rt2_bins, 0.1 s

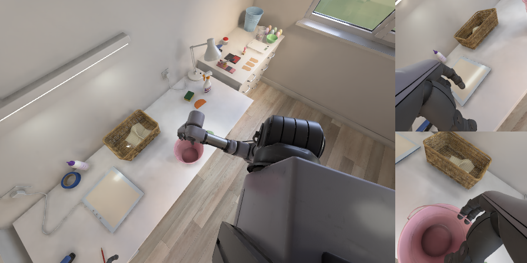R 343 -298 1025, -28 22 -93, 92 -22 -33, 66, tips 15 5 125, 24 86 125, 5 86 125, -14 84 121, -37 90 109. L 380 320 1050, 0 0 -100, -82 57 0, 39, tips 15 -9 124, 24 -83 126, 5 -44 74, -11 -40 66, -27 -37 60. Base. Camera 182 -57 1759, 15 -39 -91, -93 -36 0

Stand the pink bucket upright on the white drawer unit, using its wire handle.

0 125 132 128 118 119 130 100 128 129 128 128 127 128 128 127 128 128 126 128 128 126 128 128 128 128 128 128 128 151 128 128 128 128 128 128 128 128 128 128 128 128 128 128 128 128 128 128
